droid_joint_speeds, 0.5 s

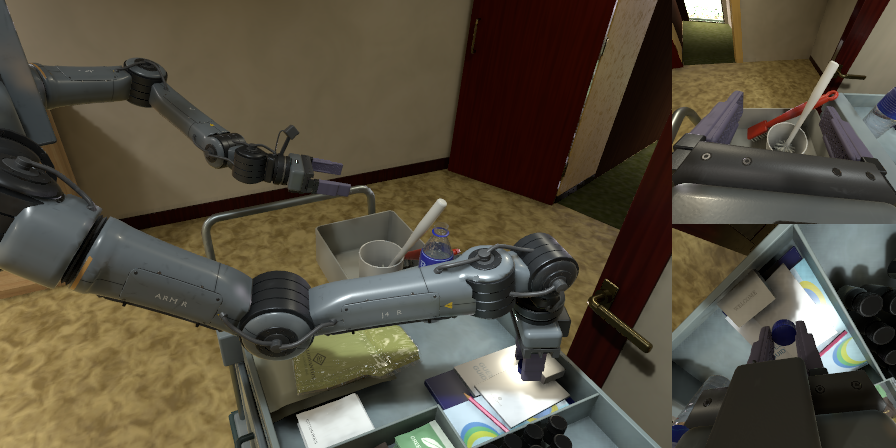R joints 48 23 20 52 -5 -95 15, 627 -582 1043, 13 -7 -99, -65 -76 -3, 29. L joints 81 25 -109 99 13 -48 -92, 640 -49 1142, 87 -43 -25, -44 -90 0, 94. Torso joints 533. Base. Camera 100 -790 1631, 48 68 -56, 81 -58 0

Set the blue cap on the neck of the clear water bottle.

[-0.32, -0.19, -0.01, 0.68, 0.06, 0.12, 0.09, 0.79, 0.00, 0.00, 0.00, 0.00, 0.00, 0.00, 0.00, 0.00, 0.000, 0.000, 0.000, 0.000]
